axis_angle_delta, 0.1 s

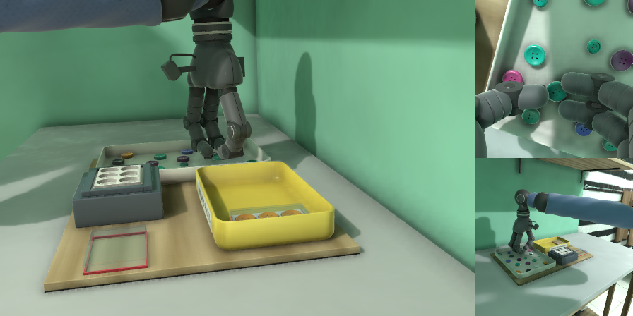R 871 -273 28, 0 -3 -100, 18 98 -3, 10, tips 0 -17 158, 15 16 160, -15 16 160. Base. Camera 410 -862 219, 62 74 -25, 76 -65 -4

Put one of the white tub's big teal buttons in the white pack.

position: -3.5 -0.9 1.3; rotation: 0.02 0.02 1.00 2.5; gripper: 0.6; thumb: 0.0 0.2 -0.1; index: 0.0 -0.2 -0.1; middle: 0.0 -0.2 -0.1
base: 0.0 0.0 0.0
